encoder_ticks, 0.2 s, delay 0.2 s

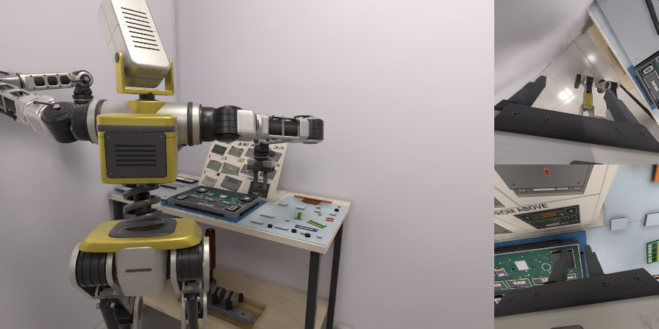R joints 71 80 -84 107 82 -78 59, 381 -400 77, 2 -1 -100, -52 -85 0, 30. L joints 131 65 -112 113 -68 98 -133, 371 290 294, 0 0 -100, 0 -100 0, 110. Torso joints 366. Base. Camera -816 -156 427, 97 -15 -20, -15 -99 3
2859,2957,1087,3266,2984,1161,2721,30,3542,2788,774,3339,1270,3163,532,110,366,0,0,2048

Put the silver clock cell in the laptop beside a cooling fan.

2817,3104,1096,3168,3053,1214,2445,30,3542,2788,774,3339,1270,3163,532,110,366,0,0,2048
